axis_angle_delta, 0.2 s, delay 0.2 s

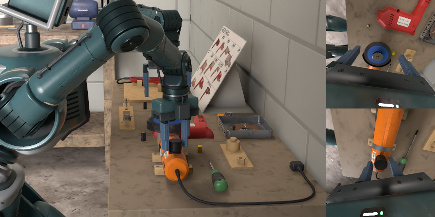R 390 -60 895, 1 0 -100, 88 48 1, 46. L 374 186 968, 0 0 -100, 100 8 0, 110. Base. Camera 337 -1363 1367, 2 96 -28, 100 -1 1

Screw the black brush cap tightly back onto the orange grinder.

right position: 0.0 0.0 0.0; rotation: -0.01 0.00 1.00 50.9
left position: 0.0 0.0 0.0; rotation: 0.94 0.32 -0.09 0.1
base: 0.0 0.0 0.0
